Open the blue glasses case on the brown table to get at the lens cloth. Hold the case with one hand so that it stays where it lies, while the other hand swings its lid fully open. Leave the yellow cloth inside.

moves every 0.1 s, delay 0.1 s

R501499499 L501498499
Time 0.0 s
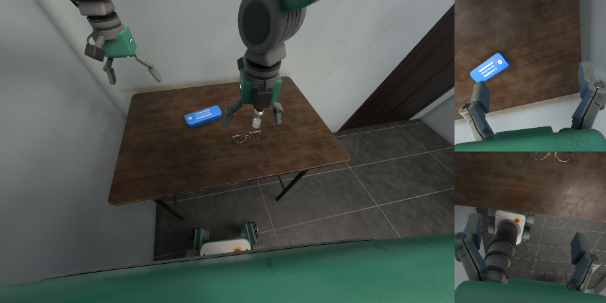C556 R516573324500600500599500510116e556456281 L430568363500600500401500489116e430471288

B500500506
B500500521
B500500539
B500500552
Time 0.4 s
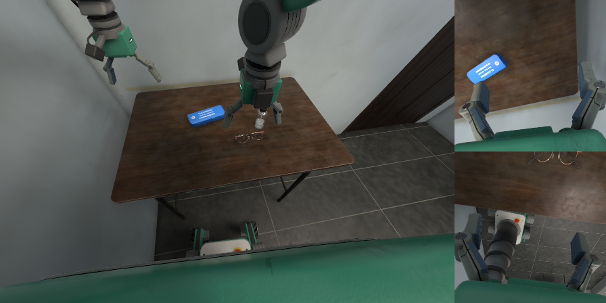C556 R516573324500600500599500511116e556456281 L430568363500600500401500489116e430471288

B500500556
B500500549
B500500533
hold
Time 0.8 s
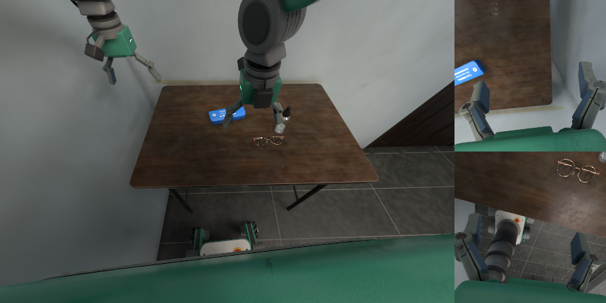C556 R516573324500600500599500511116e557456281 L430568363500600500401500489116e430471288

hold
hold
hold
hold
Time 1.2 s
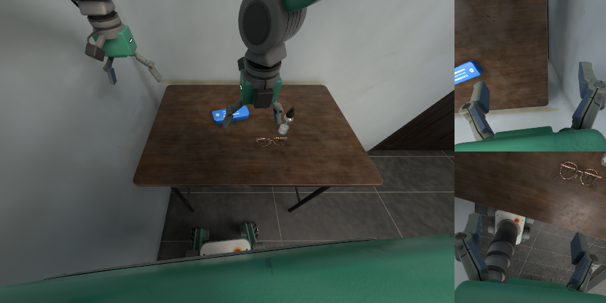C556 R516573324500600500599500511116e556456281 L430568363500600500401500490116e430471288

hold
hold
Re510504510
Re523507519
Re531511525
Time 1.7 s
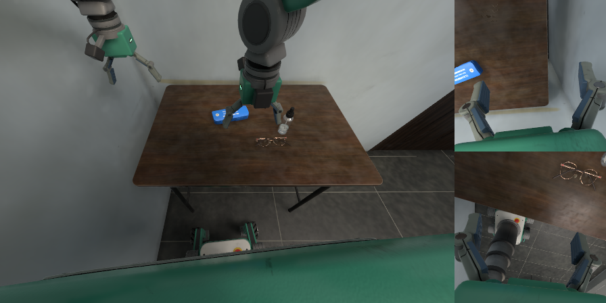C556 R516573323500600500599500511116e558456282 L430568363500600500401500489116e430471288

Re533514526
R501499499e533518527
Re533521528
Re533524528
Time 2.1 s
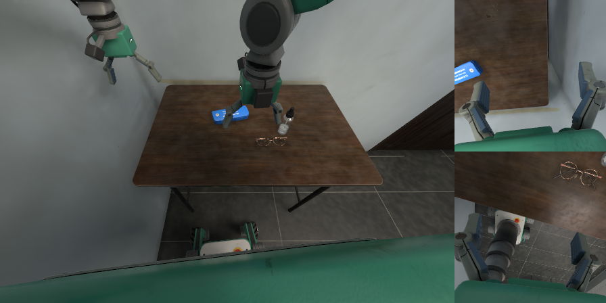C556 R516573323500600500599500511116e574463294 L430568363500600500401500489116e430471288

Re533528529
Re532533529
R501500500501499500460e525532525 L502499499500499500464
R500502504502496498460e510521516 L507502500499495498500
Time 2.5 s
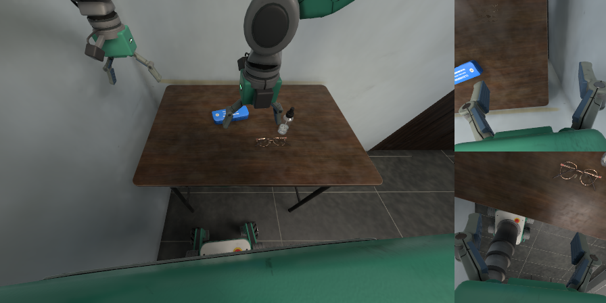C556 R516573323500600500599500511116e587475305 L430568363500600500401500489116e430472288

R499504508504492497460e495509509 L512504501498490497500
R497506512506488496500e486503505 L516507503498486495500
R497508514508486495460e484502505 L518509504498483494500
R498509515509485494465 L520510503497482494500
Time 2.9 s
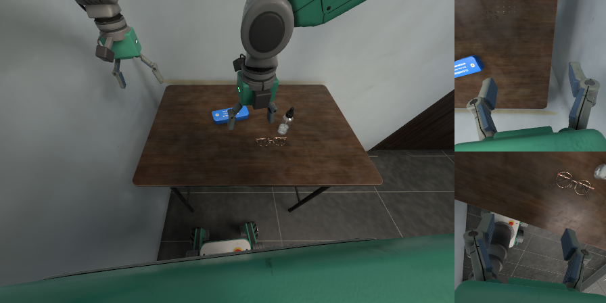C556 R516575328504600506597495523076e583477307 L435570364505600498403505474080e432475291

R498508516509485494500 L520509504497482494500
R498508516509485494500 L520510503497482493500
R498508516509485494500 L520510503497482493500
R498509516509485495500 L520510503497482493500
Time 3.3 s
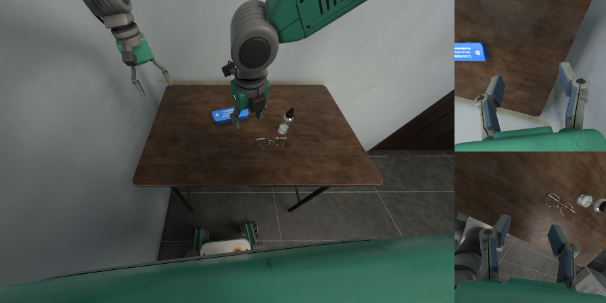C556 R515579335510597520589483542046e576477308 L443575366515599496414511450080e434479294

R497509516508485495500e487506505 L521510504497482494500
R498509515508485495500e487507505 L520510504497483494500
R498509515509485494500e486506504 L520510504497483494500
R498509515509486494500 L519510504497482493500
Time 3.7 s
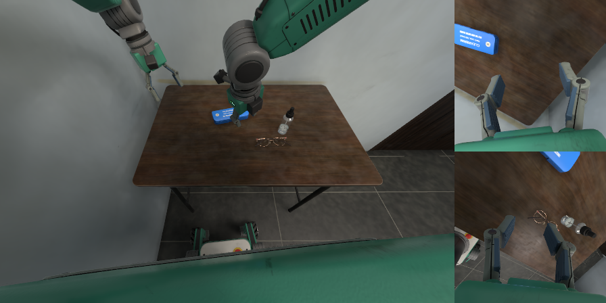C556 R514583341511594532578472555046e572478309 L451579368523597496428514432080e435482296

R497508515509485494500 L520510504498482493500
R498508516509485495500 L519510504498482494500
R497509515509485495500 L519511503497482494500
R498509515508485495500 L519512504497482494500
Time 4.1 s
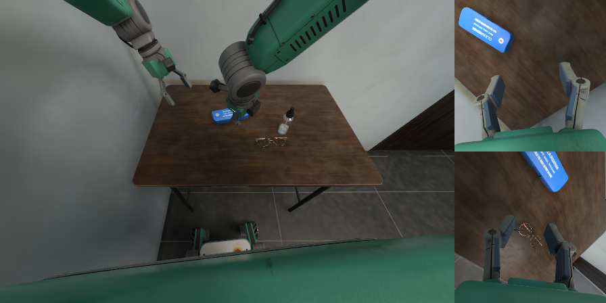C556 R513587348510589545563459566046e566479309 L459584370533595499450517415080e437486299

R497509515508485494500 L519512505497482493500
R497509515509485494500 L519512504497482493500
R497510514509486495500e492512507 L518512504497482494500
R497510514508486495500e495513508 L517512504498482494500
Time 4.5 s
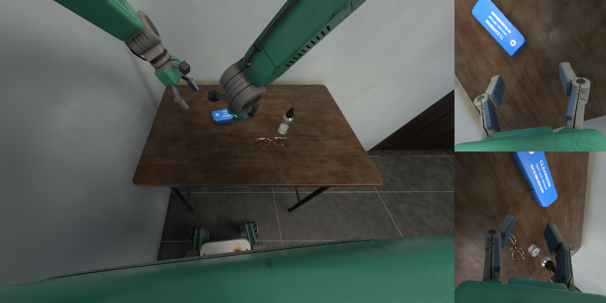C556 R511592354506582557544446572046e560482310 L467590372541591504475516405080e438490301

R498510514508485495500 L518513504498482494500
R498510514509485494500 L517513504497482494500
R497510513509485495500 L517514504497482494500
R497511513509485495500 L516515504497482493500
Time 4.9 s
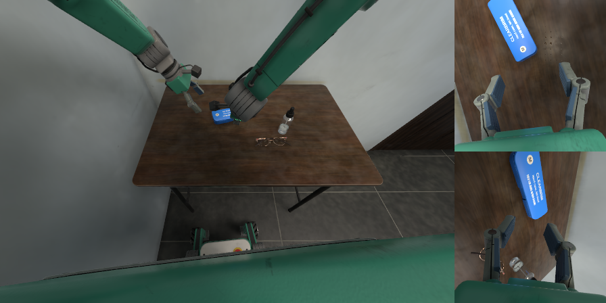C556 R510597361498573568521434572046e557488314 L475596375547588513505512401080e440494303

R497511513508485495500 L515515504498482494500
R497512513508485494500 L513516504497482494500
R497511512508486494500 L513515504497483494500
R497510510508487495500 L511516504498484494500
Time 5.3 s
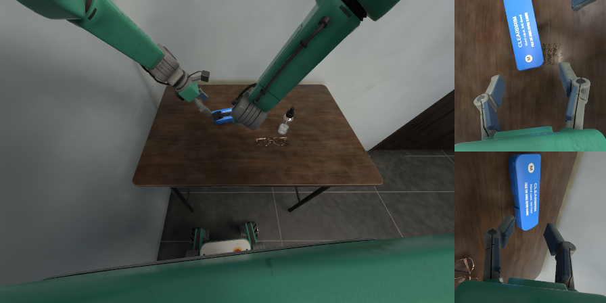C556 R509603367488566574501425566046e556494317 L481603377550584521531506405080e440499305

R498509509507488496500 L508514504498486495500
R498507507506490497500 L506511502498488496500
R499506504504493498500 L504507501499491497500
L502503499
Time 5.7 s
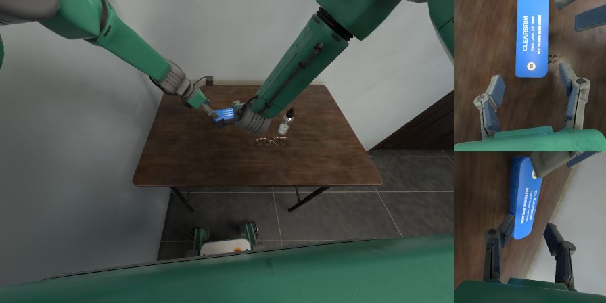C556 R508607371480560578486420558046e557499319 L484609378551581528548500412080e439503307

R500499499501499500500
hold
R500498499
hold
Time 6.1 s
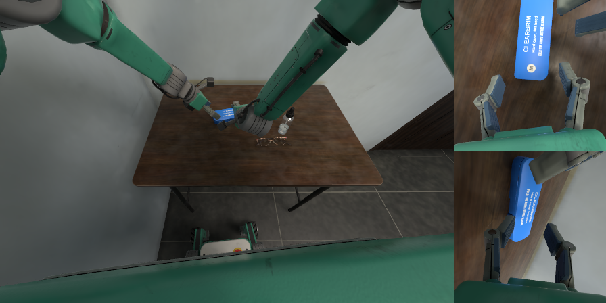C556 R508607371479559578485419557046e557500320 L484610378551581529550500413080e439503307

hold
R499498499
R499497499 L500497498
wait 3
R499503503 L499507499500500500495
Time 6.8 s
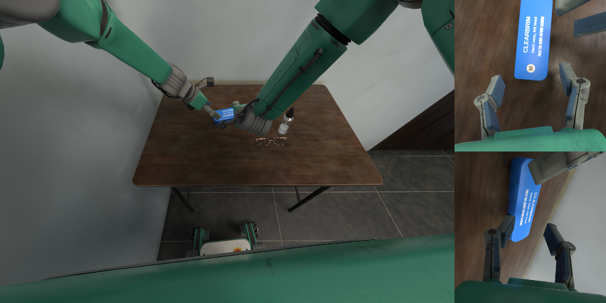C556 R507607371479559578485419557046e557499320 L484610378551581529550500413080e439503307

R498508507500500499500 L498515499
R497511508 L498521499
R497511507 L498519500
R498510505 L499516499501500500500
